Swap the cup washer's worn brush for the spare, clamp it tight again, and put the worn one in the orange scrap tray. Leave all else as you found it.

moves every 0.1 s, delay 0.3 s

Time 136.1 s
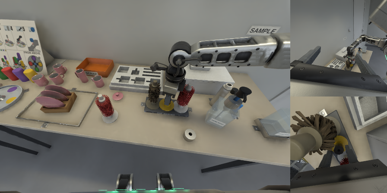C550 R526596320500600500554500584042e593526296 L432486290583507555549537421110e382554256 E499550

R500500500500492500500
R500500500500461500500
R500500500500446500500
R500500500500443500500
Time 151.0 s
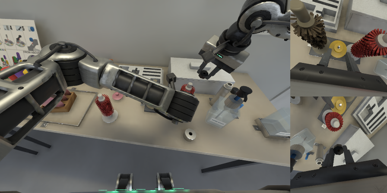C550 R557565329500595530428479566029e618517273 L526597316507578563599500489044e454538301 E499550

hold
L500502501
L500500500500501500460
L500500500500500500460
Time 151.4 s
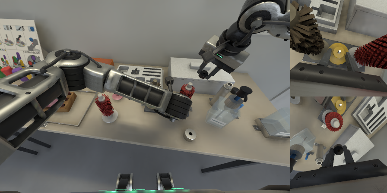C550 R557565329500595530428479566029e617517273 L526601321507578562599500489044e454541300 E499550

L500501500500500500461
hold
hold
hold
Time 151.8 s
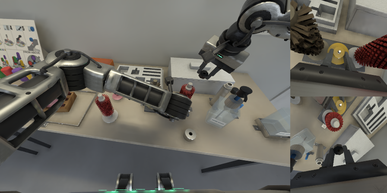C550 R557565329500595530428479566029e617517273 L526601321507578563599500488033e454541300 E499550

L500494500
L500487500
L500478501
L500474498
L499479490
L497488479e504491500
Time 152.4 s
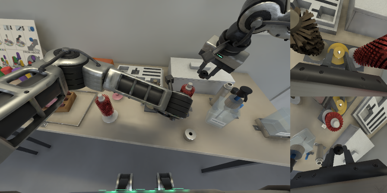C550 R557566329500595530428479566029e617517273 L526598321508578562599500488033e453538301 E499550

L496494469
L493498462
L485505461
L477511465e498502500
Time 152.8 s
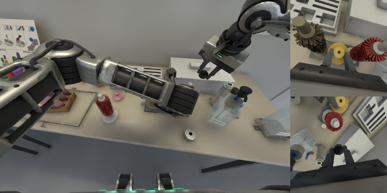C550 R557566329500595530428479566029e617517273 L526590315508578563599500488033e454535301 E499550

L478521477e497497501
L484529488e499503500
L492529496
L498523499
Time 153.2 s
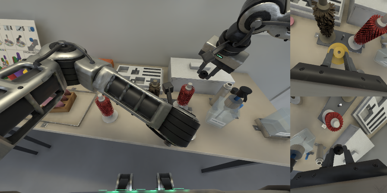C550 R557566329500595530428479566029e618517273 L519593299508577563599499488033e454535301 E499550

L500516500
L500511500
L500506500
L500502500500500500515
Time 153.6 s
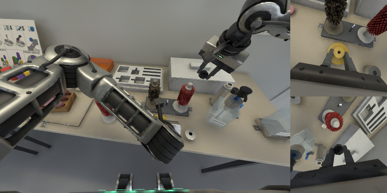C550 R557566329500595530428479566029e617517273 L516605297507578563599500488033e454540300 E499550

hold
hold
hold
hold
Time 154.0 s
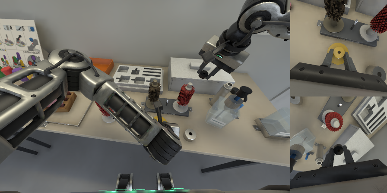C550 R557566329500595531428479566029e617517273 L516606297507578563599500488048e454541300 E499550

hold
L500495500
L500488500500501500500
L501476500499503500500
L501465501498505501494
L500456505496508502500
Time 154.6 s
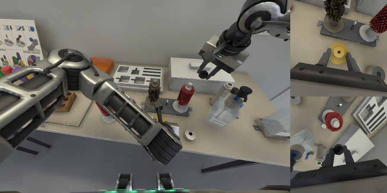C550 R557566329500595530428479566029e617517273 L516604297508578562599500488048e454539300 E499550

Re500500500 L499453509495511502500e474464502
L497453516495513502500
L496456522495513502500
L494461530495512502500
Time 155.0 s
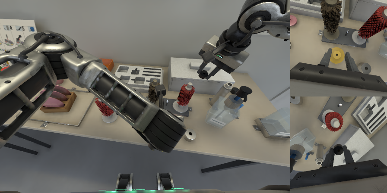C550 R557566329500595530428479566029e617517273 L516584300514582556597501474042e447528301 E499550

L493465535495512502500
L493469536495511501500
L493474535496511501500
L494486527497510502500
